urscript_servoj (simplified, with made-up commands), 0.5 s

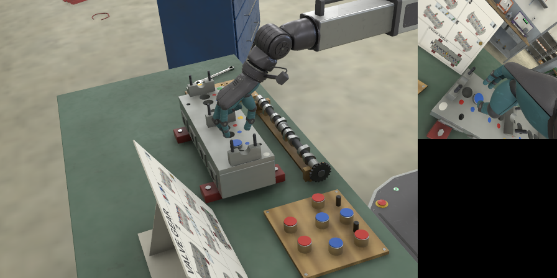R joints -10 94 209 -8 -57 12, 841 135 149, 1 -1 -100, 100 -1 1, 40, tips 15 20 122, 24 75 123, 6 75 123, -8 29 71, -17 31 61. Torso joints 626. Base. Camera 1156 1193 850, -19 -82 -55, -95 29 -12
servoj([-0.1766, 1.6395, 0.209, -0.1370, -0.9924, 0.2170])
rq_move(146)
set_thumb([0.015, 0.020, 0.122])
set_index([0.024, 0.075, 0.123])
set_middle([0.006, 0.075, 0.123])
set_ring([-0.008, 0.029, 0.071])
set_little([-0.017, 0.031, 0.061])
set_torso([0.626])
set_base([0.000, 0.000, 0.0000])

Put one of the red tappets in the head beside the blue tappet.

servoj([-0.3079, 1.6984, 0.221, -0.2171, -1.0812, 0.3529])
rq_move(143)
set_thumb([0.015, 0.019, 0.122])
set_index([0.023, 0.075, 0.123])
set_middle([0.006, 0.076, 0.123])
set_ring([-0.009, 0.031, 0.077])
set_little([-0.018, 0.032, 0.070])
set_base([0.000, 0.000, -0.0001])
